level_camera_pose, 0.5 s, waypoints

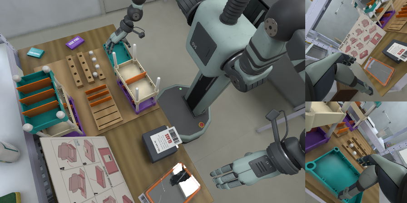R -117 687 629, 1 100 0, -91 1 -42, 81, tips 13 -15 101, 18 92 103, 4 95 103, -11 95 99. L 239 458 39, 0 100 0, 91 0 41, 81, tips 13 10 103, 18 -89 104, 3 -89 105, -11 -90 102. Base. Camera 1576, 7 90 44, 100 -8 0
R471672407501600500409501458081t500500500i500500500m500500500r500500500 L560615260500600500591500541081t500500500i500500500m500500500r500500500 B500500500

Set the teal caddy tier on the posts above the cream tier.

R470680408t500484488i500519487m500516488r500516488 L560614260500600500591500541081
